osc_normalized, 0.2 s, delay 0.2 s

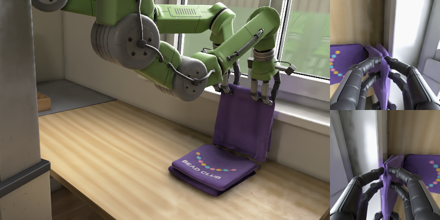R 572 -418 246, 40 -13 -91, -87 27 -42, 4, tips 17 -7 146, 18 13 146, -18 11 147, -18 -8 146. L 613 -283 244, 40 -12 -91, 87 -27 42, 1, tips 20 5 146, 18 -12 145, -18 -9 146, -18 9 146. Base. Camera -444 -533 513, 86 39 -32, 43 -90 7

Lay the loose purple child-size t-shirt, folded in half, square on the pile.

[-0.063, 0.019, -0.021, 0.000, 0.000, 0.000, 1.00, 0.000, 0.000, 0.000, 0.000, 0.000, 0.000, 0.000, 0.000, 0.000, 0.000, 0.000, 0.000, -0.064, 0.021, -0.024, 0.000, 0.000, 0.000, 1.00, 0.000, 0.000, 0.000, 0.000, 0.000, 0.000, 0.000, 0.000, 0.000, 0.000, 0.000, 0.000, 0.000, 0.000, 0.000]
